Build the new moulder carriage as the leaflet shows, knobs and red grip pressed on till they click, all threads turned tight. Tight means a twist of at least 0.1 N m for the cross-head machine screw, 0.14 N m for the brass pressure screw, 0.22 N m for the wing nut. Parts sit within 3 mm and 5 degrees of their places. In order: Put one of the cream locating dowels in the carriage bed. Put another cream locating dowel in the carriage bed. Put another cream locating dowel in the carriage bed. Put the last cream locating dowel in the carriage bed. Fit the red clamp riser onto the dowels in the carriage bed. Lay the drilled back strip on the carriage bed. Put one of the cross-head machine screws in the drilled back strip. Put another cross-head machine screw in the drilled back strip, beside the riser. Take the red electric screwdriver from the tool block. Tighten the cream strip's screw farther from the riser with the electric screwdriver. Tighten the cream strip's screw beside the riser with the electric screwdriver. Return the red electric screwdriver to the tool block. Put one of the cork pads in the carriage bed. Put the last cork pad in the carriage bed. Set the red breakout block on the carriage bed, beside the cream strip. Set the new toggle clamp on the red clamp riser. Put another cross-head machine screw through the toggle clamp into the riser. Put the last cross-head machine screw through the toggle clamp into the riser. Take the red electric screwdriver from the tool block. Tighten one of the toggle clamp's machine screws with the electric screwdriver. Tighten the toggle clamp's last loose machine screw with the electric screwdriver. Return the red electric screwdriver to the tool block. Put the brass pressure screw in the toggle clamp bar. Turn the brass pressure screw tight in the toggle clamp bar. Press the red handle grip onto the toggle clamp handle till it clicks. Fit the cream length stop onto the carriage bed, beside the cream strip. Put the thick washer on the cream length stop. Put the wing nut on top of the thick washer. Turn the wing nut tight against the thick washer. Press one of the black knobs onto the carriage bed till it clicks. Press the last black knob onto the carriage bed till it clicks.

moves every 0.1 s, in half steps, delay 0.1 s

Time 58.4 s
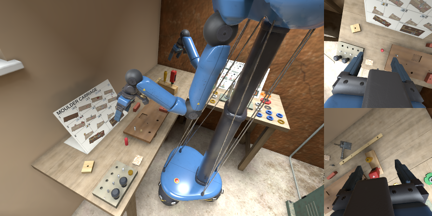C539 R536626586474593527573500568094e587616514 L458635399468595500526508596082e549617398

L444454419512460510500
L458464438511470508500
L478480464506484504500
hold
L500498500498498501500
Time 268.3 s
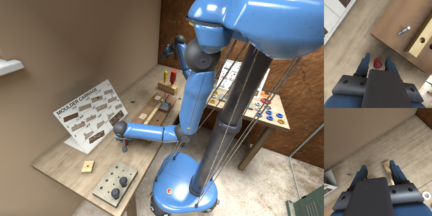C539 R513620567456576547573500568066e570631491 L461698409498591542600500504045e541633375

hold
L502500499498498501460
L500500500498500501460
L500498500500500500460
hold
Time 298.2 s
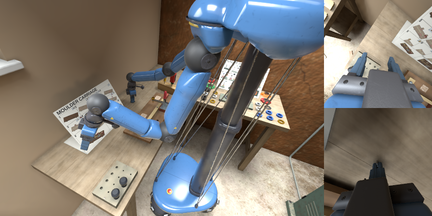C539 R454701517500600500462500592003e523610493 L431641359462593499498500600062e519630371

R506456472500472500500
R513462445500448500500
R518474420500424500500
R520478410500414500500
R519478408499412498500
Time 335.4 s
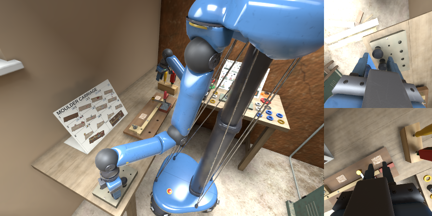C539 R508649533479596520565498576026e575632479 L465679326499600500441500581056e531632370

R538468613506512508500
R534472599506510508500
R527478576505508506500
R515488544
hold
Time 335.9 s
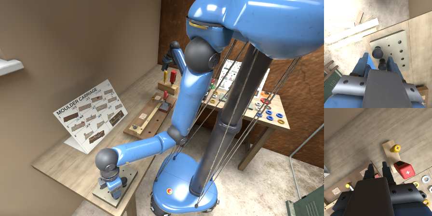C539 R518641561474593526573500569026e570631490 L465679326499600499441500581056e531632370

hold
R499498498500502500500
hold
hold
hold
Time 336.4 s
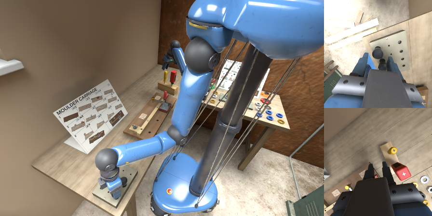C539 R518641563475593527573500568026e569630491 L465679326499600500441500581056e531632370

hold
R502502499
hold
R500500500
hold
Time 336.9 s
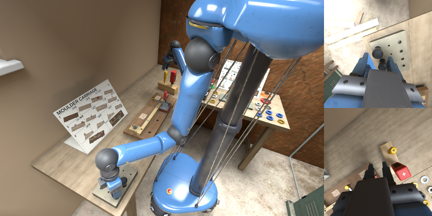C539 R518641563475593527573500568026e570631491 L465679326499600499441500581056e531632370

hold
hold
L502522499
L502544499502500499500
L502550499
L500544500
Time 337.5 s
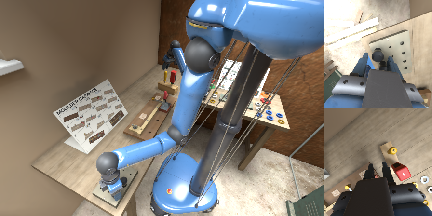C539 R518641563475593527573500568026e570631491 L465685326500600500441500581056e531632370

R500500500 L500526500
L500508500
hold
L500498500500500500460
L500498500500500500460
L500500500500500500460
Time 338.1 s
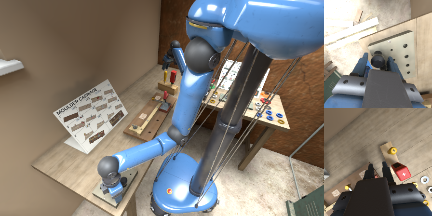C539 R518641563475593527573500568026e570631491 L465690326500600500441500581056e531632370

L500500500500500500460
L500500500500500500463
hold
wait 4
L500480500
L498458505500502500500
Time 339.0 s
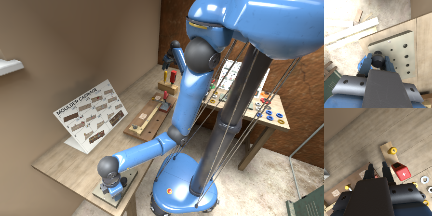C539 R518641563475593527573500568026e570631491 L465690326500600500441500581036e531632370

L482450536500516500500
L466450571500530500500
L460450591500536500500
L461452597502540499500
L475460602502542499500
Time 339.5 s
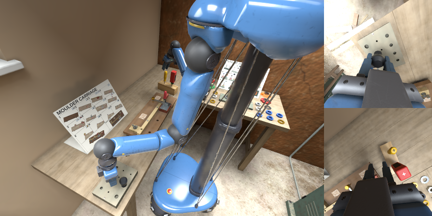C539 R518641563475593527573500568026e570631491 L459677339500600500458500591036e531632372

L490470606502542499500
L508482610502542499500
L520490613501544502500
L531496616501544502500
L535498616502544499500
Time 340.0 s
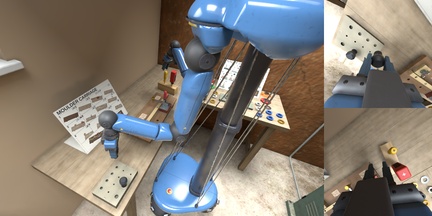C539 R518641563475593527573500568026e570631491 L457670369500600499497501600036e534633375

L537500616502546499500
L539502615502546499500
L543504610502544499500
L550506605502544499500
L564512593502544499500
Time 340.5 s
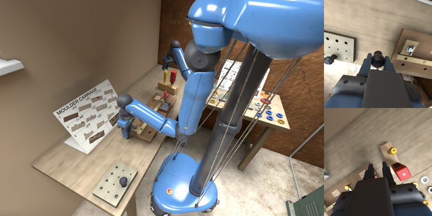C539 R518641563475593527573500568026e570631491 L468670401499600499540501592036e540633374

L578520582502544499500
L588524570502544499500
L594530559501542497500
L574538541502532499500
L548540525502520499500
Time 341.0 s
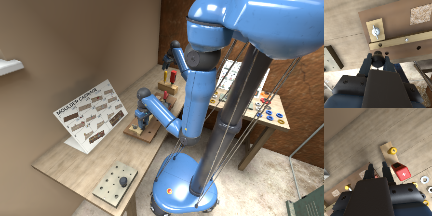C539 R518641563475593527573500568026e570631491 L489675422499600499573501568036e545632368

L523526511
L506508504502502499500
hold
hold
L505510497
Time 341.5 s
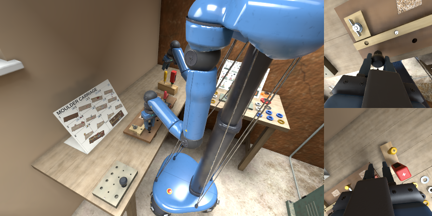C539 R518641563475593527573500568026e570631491 L496681426500600500579500561036e547632365

L509522496
L505528497
L502528499
L501522502
L501518502
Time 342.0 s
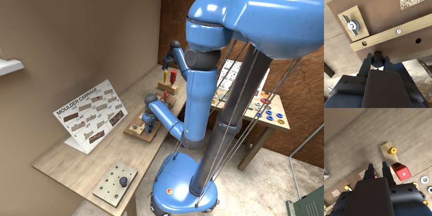C539 R518641563475593527573500568026e570631491 L497686425500600500579500561036e548632364

L500516500
L500522500
L501522502
hold
L501516502
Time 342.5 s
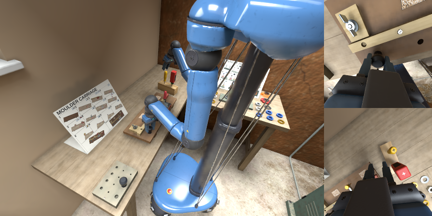C539 R519641562474593527573500568026e570630491 L497688425499600500579500561036e547631364

L501508502
L501502502
L501496502
L501494502
hold
